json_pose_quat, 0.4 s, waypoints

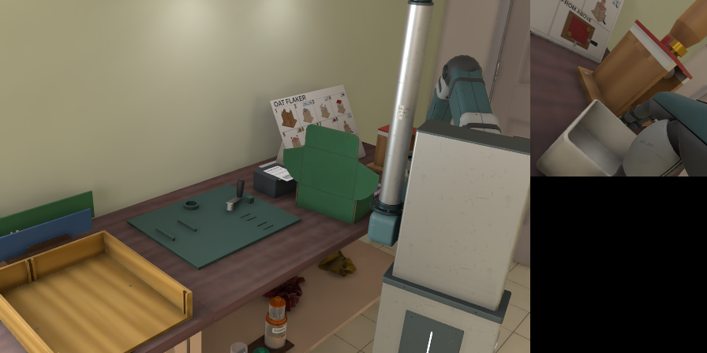R 638 317 845, 17 9 -98, 87 45 19, 96, tips 16 -9 124, 21 103 125, 4 103 125. Base. Camera -1209 -151 1613, 79 46 -40, 52 -85 5
{"arm": {"position": [0.638, 0.317, 0.845], "rotation": [0.049, 0.519, 0.850, 0.084], "gripper": 0.096, "thumb": [0.016, -0.009, 0.124], "index": [0.021, 0.103, 0.125], "middle": [0.004, 0.103, 0.125]}, "base": [0.000, 0.000, 0.000]}

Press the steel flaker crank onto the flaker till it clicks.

{"arm": {"position": [0.637, 0.318, 0.882], "rotation": [0.050, 0.519, 0.849, 0.083], "thumb": [0.015, -0.009, 0.124], "index": [0.021, 0.103, 0.126]}, "base": [0.000, 0.000, 0.001]}
